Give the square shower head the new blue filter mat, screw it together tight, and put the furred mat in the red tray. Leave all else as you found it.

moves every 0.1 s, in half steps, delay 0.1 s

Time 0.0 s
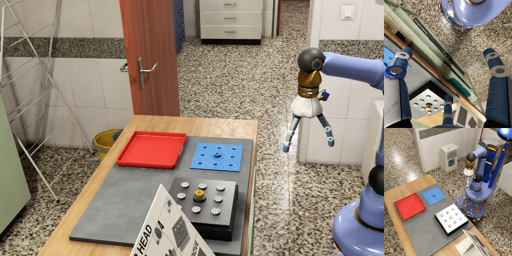C528 R577658517501600500515500401142t500418647i571541647m429541647e651626531

hold
R500498500t500506500i495497500m505497500
R500496500499500502500t500512500i490494500m510494500
Rt500511500i490494500m510494500
Rt500509499i491495499m509495499
Rt500506500i491495500m509495500
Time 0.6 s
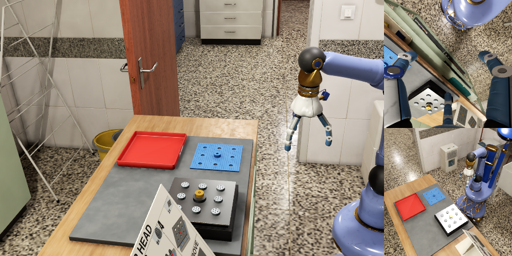C528 R577657517500600500515500401126t500429647i562535647m438536647e651626531

Rt500505500i490495500m510495500
Rt500506500i490494500m510494500
Rt500507500i490494500m510494500
R500494500t500508500i490494500m510494500
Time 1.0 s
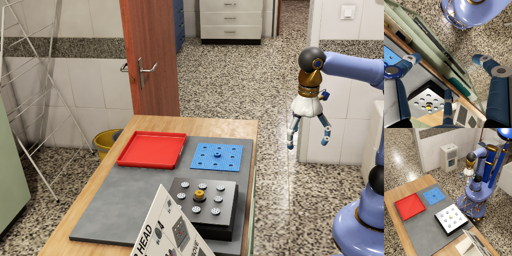C528 R577657517500600500515500401105t500436647i551529647m449529647e651626531

R500486500t500508500i490494500m510494500e500488500
R500478500t500508500i490494500m510494500e500476500
R500470500t500508500i490494500m510494500e502466501
R500462500t500509500i489494500m511494500e500462500
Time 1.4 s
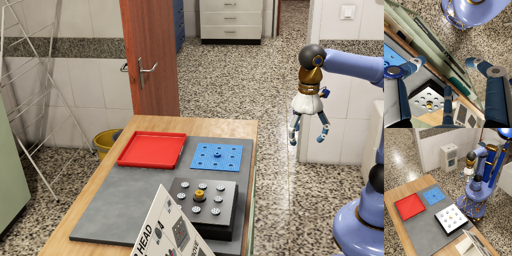C528 R577655517500600500515500401080t500446647i539523647m461523647e651623531

R500454500t500510500i490494500m510494500e498458499
R500448500t500512500i495497500m505497500e496458499
R500450500t500512500i496498500m504498500e496458499
R500456500t500512500e498458499
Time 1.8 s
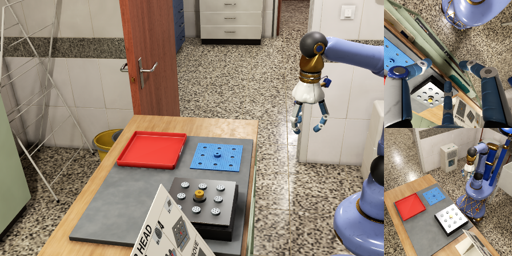C528 R577645517500600500515500401055t500458647i528516647m472516647e651615531

R499458502t500508498i488493496m512493496e500458500
R499458502t500520492i472484485m528484485e500458500
R500460500t500531483i461477471m539477471e500458500
R500458500t500497502i510506504m490506504e500458500
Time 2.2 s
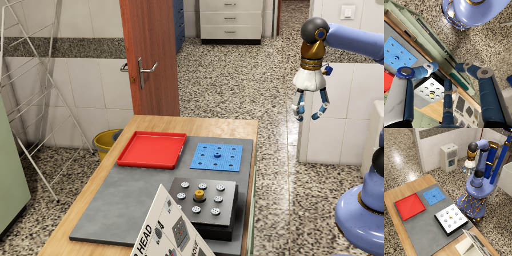C528 R577636517500600500515500401027t500473644i516509643m484509643e651606531

R500458500e500458500
R500456500i521515511e498458499
R500458500e500458500
R500460500t500499500i503502501e500458500
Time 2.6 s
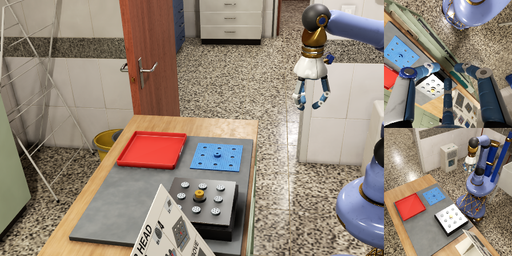C528 R577627517500600500515500401038t500472646i523513646m478513646e651597531

R500462500e500458500
R500458500t500499500e500458500
R500458500t500499500e500458500
R500456500e498458499
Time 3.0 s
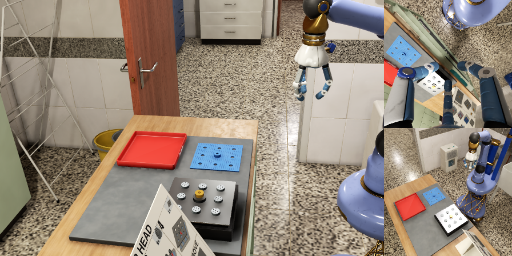C528 R577619517500600500515500401044t500471646i526515647m474515647e651588531

R500458500e500458500
R500458500e500458500
R500458500e500458500
R500458500e500458500
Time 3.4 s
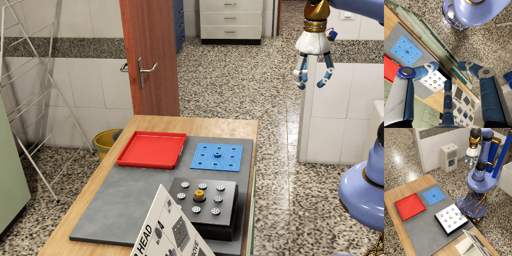C528 R577610517500600500515500401044t500470646i526515647m474515647e651580531

R500460500e500458500
R500458500e500458500
R500458500e500458500
R500458500e500458500
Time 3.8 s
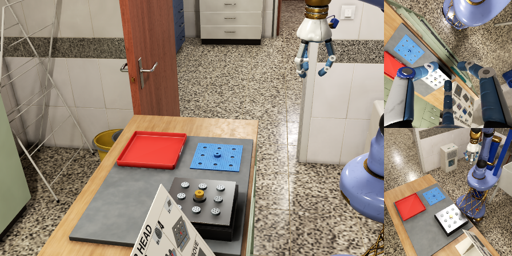C528 R577601517500600500515500401044t500470646i526515647m474515647e651571531

R500458500e500458500
R500460500e500458500
R500466500e504458501
R500474500e505460504
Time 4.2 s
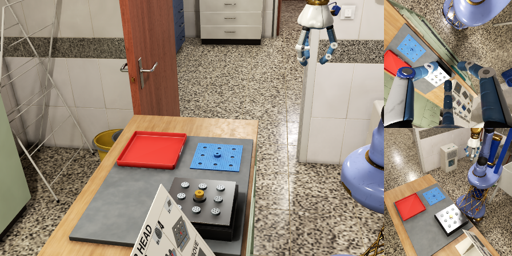C528 R577592517500600500515500401044t500470646i526515647m474515647e651562531

R499482502e504474501
hold
R500496500
hold
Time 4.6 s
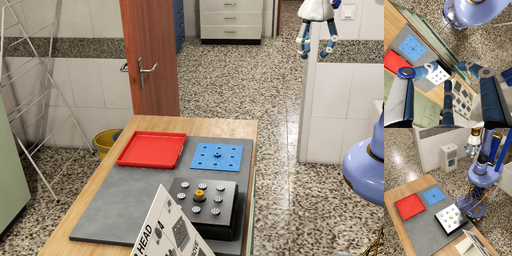C528 R577588517500600500515500401044t500470646i526515647m474515647e652556531

hold
hold
B501500499
B506502495
B513504488
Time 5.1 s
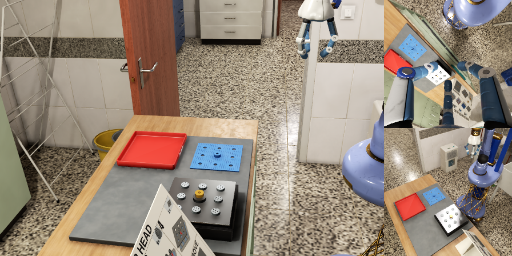C528 R577588517500600500515500401044t500470646i526515647m474515647e651556531

B521506481
B528508475
B534510470
B539511465
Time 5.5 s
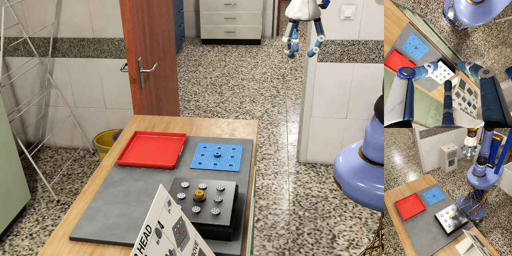C528 R567588518500600500509500400044t500470646i526515647m474515647e643556528

B543512462
B546513460
B547513459
B546512459
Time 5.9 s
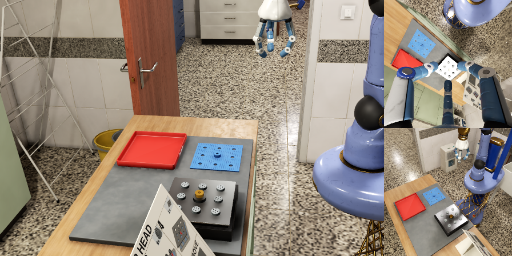C528 R549588522500600500498500400044t500470646i526515647m474515647e626556524

B544512461
B540511465
B535510470
B528508475
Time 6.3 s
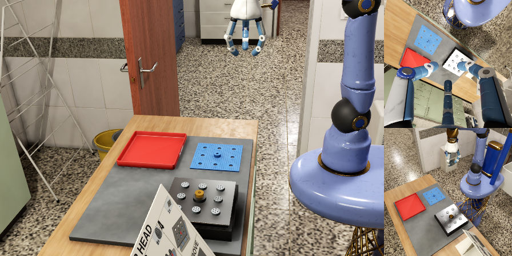C528 R531588528500600500487500401044t500470646i526515647m474515647e608556522

B521506481
B513504488
hold
hold
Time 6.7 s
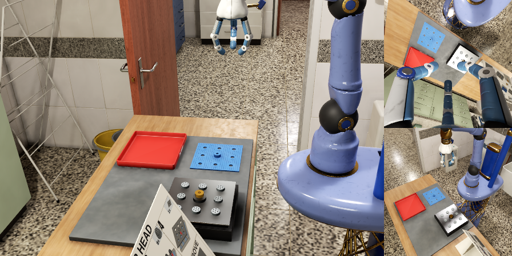C528 R524588532500600500482500402044t500470646i526515647m474515647e599556521

hold
hold
hold
E493510
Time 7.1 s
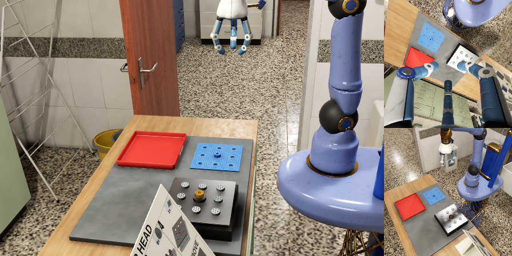C528 R524588532500600500482500402044t500470646i526515647m474515647e599556521

E477535
E456568
E439595
E433605
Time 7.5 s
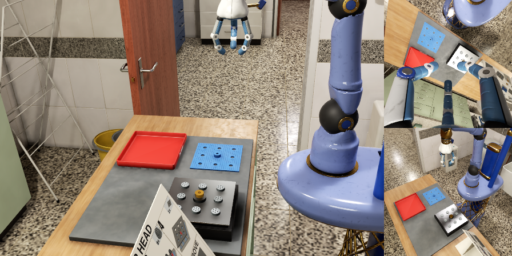C528 R524588532500600500482500402044t500470646i526515647m474515647e599556521

E441593
E460562
hold
hold
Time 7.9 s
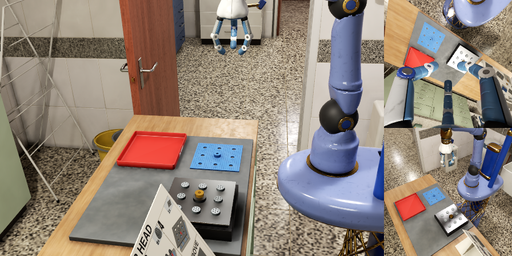C528 R524588532500600500482500402044t500470646i526515647m474515647e599556521

hold
hold
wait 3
R500500500500502500500
R495504498500506500500
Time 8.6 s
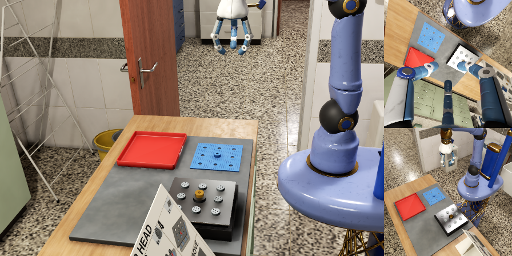C528 R524588532500600500482500402044t500470646i526515647m474515647e599556521

R489510496500512500500
R485516491497520499500
R479522487497528499500
R474528485497536499500
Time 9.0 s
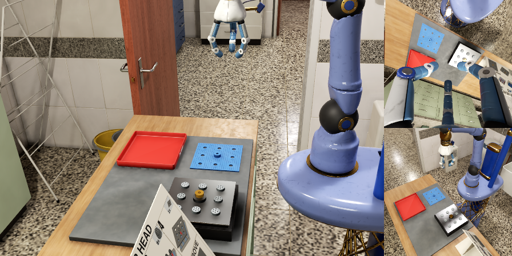C528 R522591531500600499471500404044t500470646i526515647m474515647e597556521

R470532482497542499500
R469538479497548499500
R465544476497556499500
R464548472497562499500
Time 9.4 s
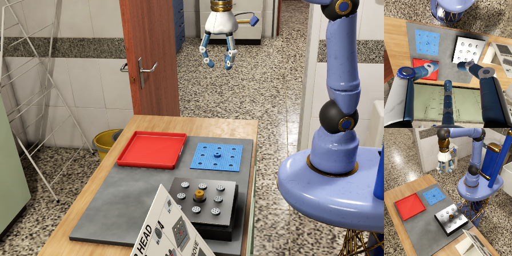C528 R515598526501600498442499418044t500470646i526515647m474515647e593557520

R462552469497566497500
R462558464497572497500
R463562461497578497500e473506483
R465566461498582496500
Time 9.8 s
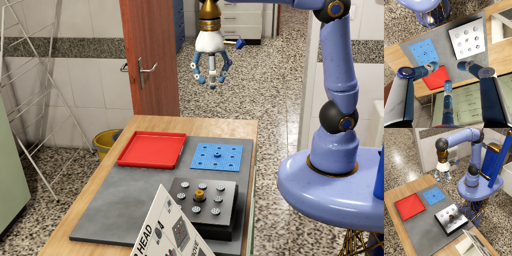C528 R508610519502600496410500456044t500470646i526515647m474515647e588558519

R468568457498584495500
R469572459498588495500
R473574457500590496500
R476574456500592496500
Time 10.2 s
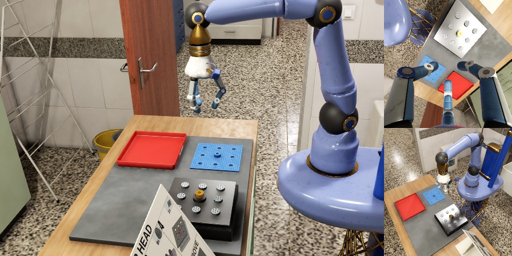C528 R501625511503600494402504518044t500470646i526515647m474515647e581559515

R481574456500592496500
R484574459502592495500e477510468
R487572460502592495500
R489570461503590497500
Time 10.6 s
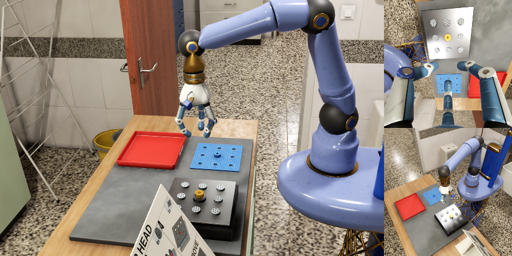C528 R497641501504600494434507575044t500470646i526515647m474515647e575562510

R494568467503588497500
R498564470504584498500
R499560472504580498500
R500554476504574498500
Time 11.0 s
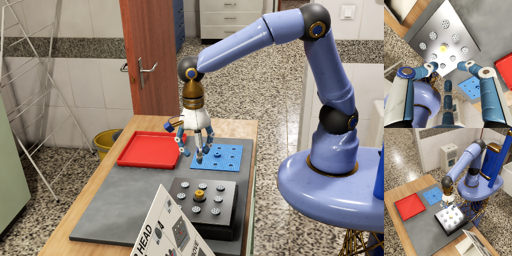C528 R496655494503600495492505600044t500470646i526515647m474515647e571564503

R502550479504570500500
R503546481504564500500
R502540484503556501500
R503536488503550501500
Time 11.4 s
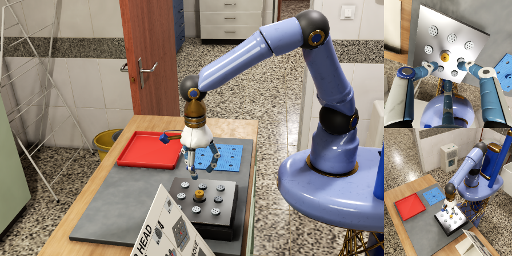C528 R496666490502600498540501592044t500470646i526515647m474515647e568567497

R503530492503542503500e497506488
R503524492503534501500e497504493
R502516495501526502500
R503512497501518502500
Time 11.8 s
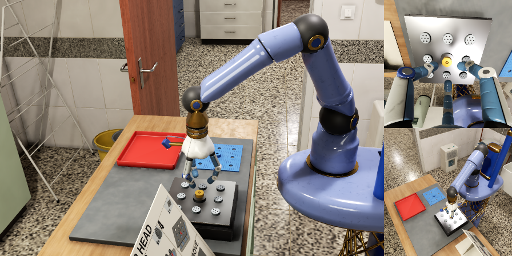C528 R497672488501600499565500576044t500470646i526515647m474515647e567569494

R501506497501510502500
R502502499500504500500
R500500500
hold
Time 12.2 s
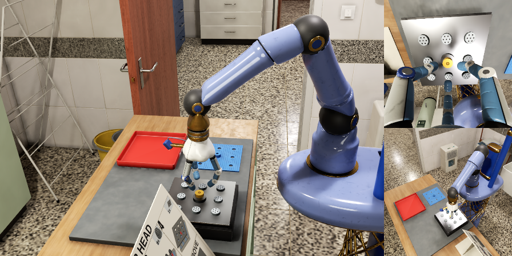C528 R497673488500600500570500572044t500470646i526515647m474515647e567569493

hold
R498522501t500503500i497498500m503498500
R497542503502498499500t500505498i492495497m508495497
R497548503t500521492i474485486m526485486
R498540501t500502500i496498499m504498499
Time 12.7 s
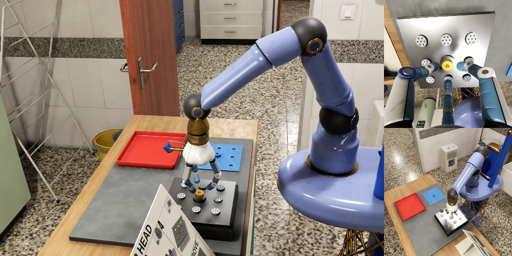C528 R497677488500600500569500572038t500472646i523513646m477514646e565571492

R500524500t500514495i484491492m516490492
R501510502t500488505i515508507m486508507
Rt500488505i518510508m483510508
Rt500484506i523513509m480512509
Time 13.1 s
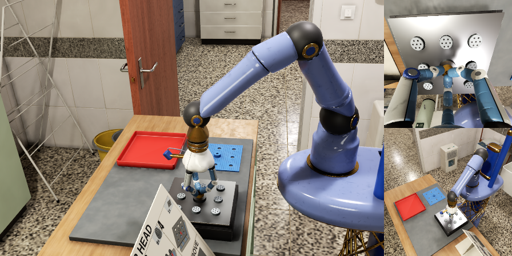C528 R496682488500600500569500572006t500484642i507504639m493504639e563572491

Rt500494502i524514509m479512509
Rt500501500i523514509m479512509
Ri502501501m477514510
Rt500503499i493496498m475516510
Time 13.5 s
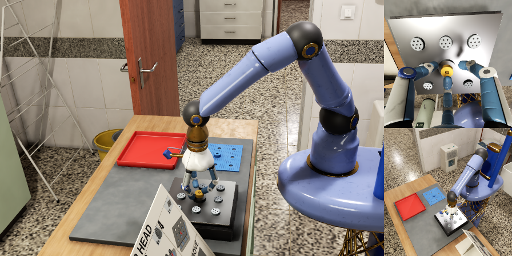C528 R496681488500600500569500572037t500471647i531518649m487507641e563572491

R503510501m473517510
R504498500i494497498m471518510
R504484500m469520510
R502484499m488508503
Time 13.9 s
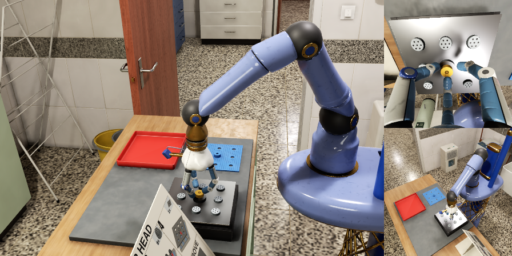C528 R496681489501600500569499572039t500474646i524514647m475514647e563572491

Rm511494497
Rm517490496
Rm514492496
hold
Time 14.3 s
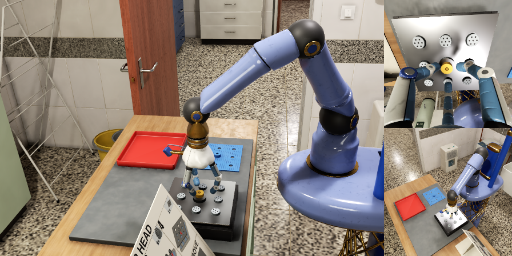C528 R496679488500600501569499572043t500474646i523514646m470518649e564571491

Rm503498499
hold
hold
R500516500
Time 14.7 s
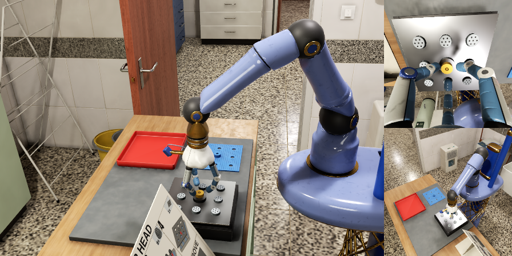C528 R496679488500600501569499572038t500474646i523514646m477514647e564571491

R500530500500502500500
R500524500
hold
R500500500
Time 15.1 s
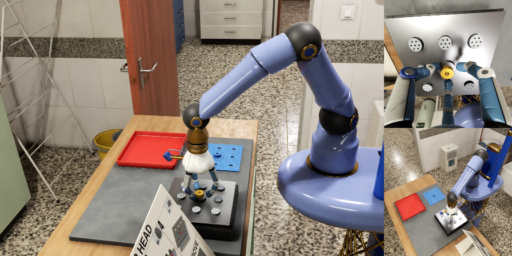C528 R496683488500600501570499572038t500474646i523514646m477514647e562573490

hold
hold
hold
R500500500498496501500t500504500i496498500m504497500
R500500500498494501500
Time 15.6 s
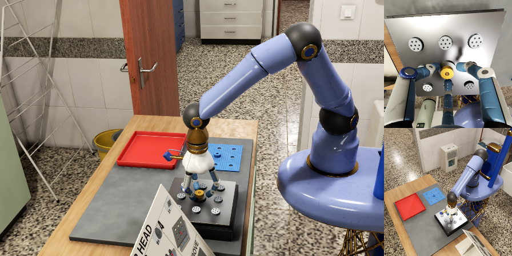C528 R496683488500600500569500572037t500474646i523514646m477514647e562573490

Rt500504500i496498500m504497500
R500500500500498500500t500504500i496497500m504497500
R500500500500496500500t500504500i496497500m504498500
R500500500500490500500t500504500i496497500m505498500
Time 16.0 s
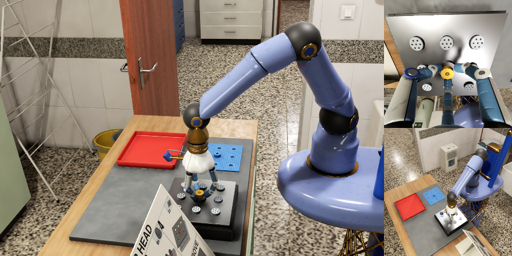C528 R496683488500600500567500574026t500479646i518511646m482510647e562573491

R498500501500474500500t500499500i496498500m500500499
R498500501500452500500t500501500i499500500m501499500
R500500500500420500500t500507497i493496496m509496496
R500500500501394502500t500513495i487491492m516491492
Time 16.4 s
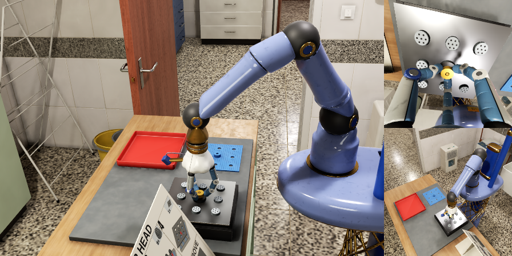C528 R496683488500600500546500589024t500479647i516510647m482510647e562572492

R500500500501382502500t500516492i482488488m520489488
R500498500502378499500m519490489
R500498500502378499500i483489490m518490490
R501498502500378500500
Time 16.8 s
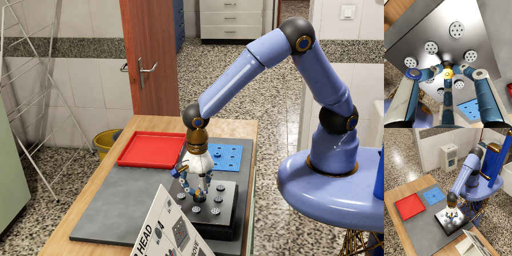C528 R496683488500600500462500592020t500481646i514510646m485509646e560571498

R501498502500378500500
R501498502500378500500
R501498502500380500500
R501498502500380500500
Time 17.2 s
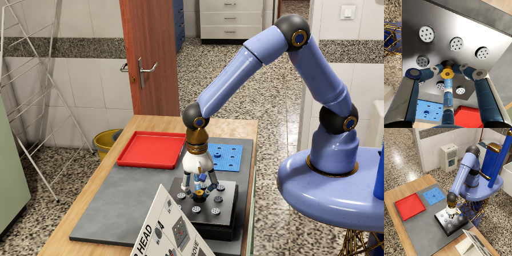C528 R496683488500600500404500529020t500481646i515510646m485509646e558571504

R501498502500378500500
R501498502500378500500
R499498503501378502500
R499498503501378502500
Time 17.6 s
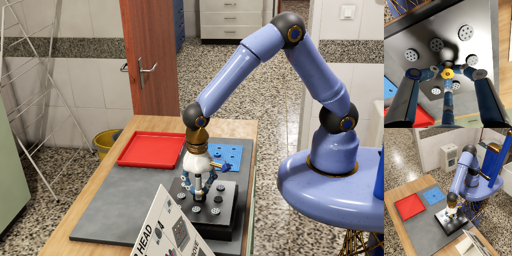C528 R496683488500600500417500444020t500482646i515510646m485510646e557571510

R499498503500378500500
R499498503502378499500
R499498503503378501500i483488489m516488490
R499498503501378502500
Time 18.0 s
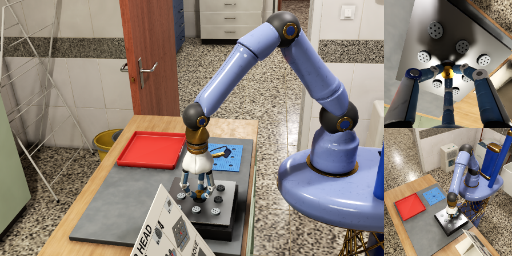C528 R496683488500600500492500400020t500482646i515510646m485510646e555571515

R499498503500378500500
R499500503500378500500
R499500503500378500500
R499498503500378500500
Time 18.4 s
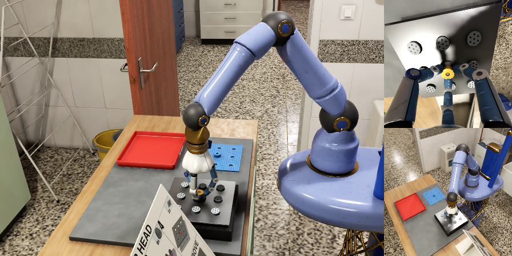C528 R496683488500600500573500431020t500482646i515510646m485509646e553572522

R498498501501380502500
R498498501501388502500
R500500500500428500500
R500500500500472500500
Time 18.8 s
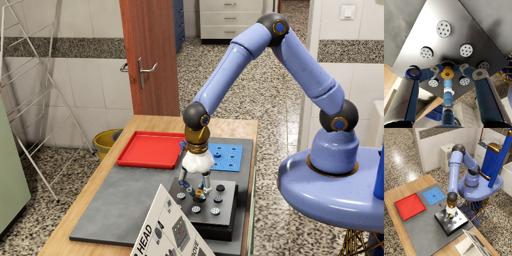C528 R496683488500600500600500506020t500482646i514510646m484509646e551575528

Rt501512495i486490492m515490492
R500498500500500500500t501510496i489491494m512492493
Rt501510496
hold
Rt500508496i491493495m510494495
R498500501500496500500t500503499i497498499m503498499
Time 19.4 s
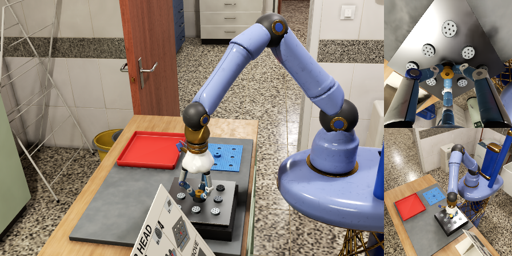C528 R496683488500600500599500512021t500481646i515510646m484509646e550575529

R500500500500494500500t500499500i500501500m499500500
Ri501500500m499500500
R500500500500504500500t500498500i502500500m499501500
R500500500500530500500t500498500i502501500m498501500
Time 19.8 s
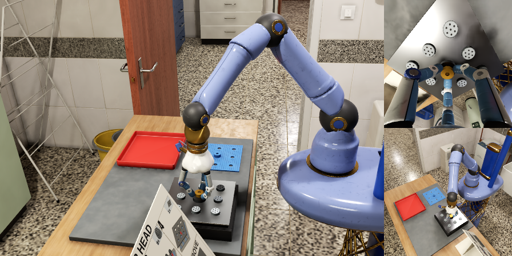C528 R496683488500600500599500514024t500479647i516511646m482510647e550575530

R500500500500564500500t500496500i504502500m497502500
R500500500500594500500t500497500
R500498500500612500500
R500498500500620500500i502500500m499501500
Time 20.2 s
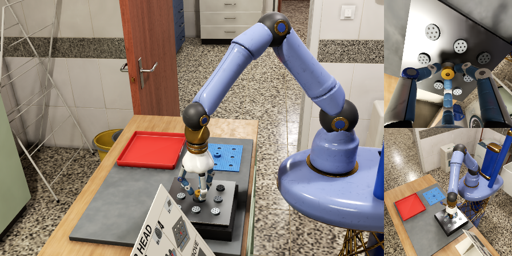C528 R496683488500600500593500463031t500476647i519513646m480512647e551574526

R500498500500622500500
R500500500497620499500
R500500500497620499500t500499500i501500500m499500500
R500500500500622500500
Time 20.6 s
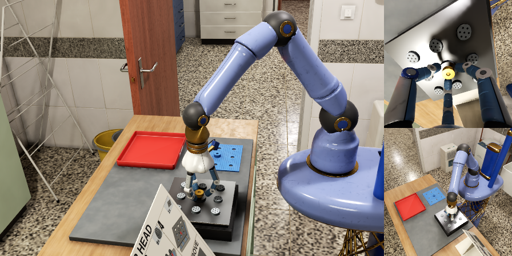C528 R496683488500600499530499405033t500476647i521512646m479512647e554572520

R500500500500622500500
R500498500499622498500
R500498500499622498500
R500500500500622500500
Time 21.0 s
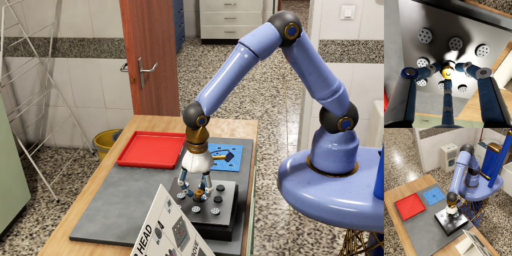C528 R496683488500600500445500416034t500475647i521512646m478512647e556571514

R500500500500622500500
R500500500500622500500
R500500500500622500500
R500500500498622501500
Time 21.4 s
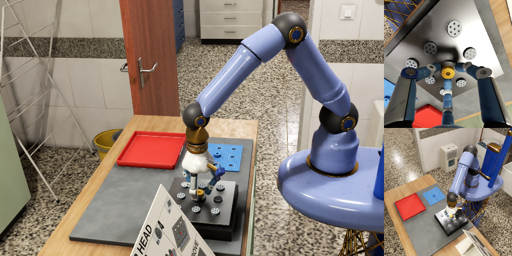C528 R496683488500600500400500491034t500475647i521512646m478512647e557570508

R501498502498622501500
R501498502499620498500
R500500500499622498500
R500500500500622500500
